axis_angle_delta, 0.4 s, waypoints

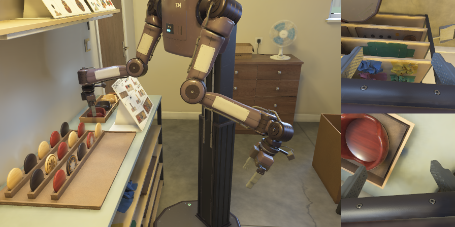R 360 -549 94, -10 -17 -98, 12 98 -18, 101. L 87 411 70, 35 -29 -89, 64 77 0, 110. Base. Camera 819 1054 696, -49 -79 -37, -85 53 -2

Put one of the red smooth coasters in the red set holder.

right position: 1.3 3.3 0.7; rotation: -0.23 0.25 0.94 26.2; gripper: 10.2
left position: 0.0 0.0 0.0; rotation: -0.91 0.41 -0.04 0.1
base: 0.0 0.0 0.0
